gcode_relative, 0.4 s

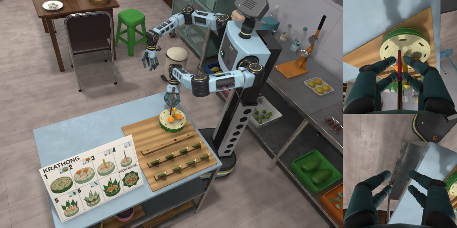R 516 -263 952, 5 17 -98, -59 80 11, 36, tips 19 -26 131, 19 26 131, -19 26 131, -19 -26 131. L 423 74 922, 9 46 -88, -98 19 0, 16, tips 19 16 131, 19 -16 131, -19 -11 129, -19 10 129. Base. Camera 749 1115 2076, -20 -63 -75, -98 18 11

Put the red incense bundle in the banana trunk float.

T1 G91 G1 X0.0 Y0.0 Z0.0 A0.0 B0.0 C0.0 S36.1
T2 G91 G1 X-0.3 Y-0.2 Z-8.5 A1.1 B0.2 C0.0 S15.8
